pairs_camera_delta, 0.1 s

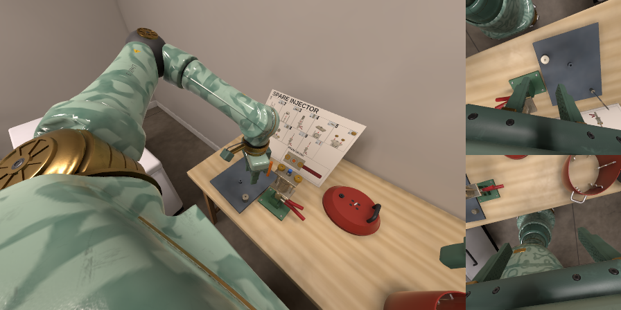R 278 138 135, 0 67 74, 70 53 -47, 110. L 60 63 511, 0 67 74, -22 -72 66, 44. Base. Camera 622, 0 -66 -75

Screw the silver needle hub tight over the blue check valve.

R: position x=+0 y=+0 z=+0 | L: position x=-7 y=+38 z=+43 rotation rx=+0.0 ry=-3.9 rz=-3.8 | base forward=+0 left=+0 turn_left=+0.0
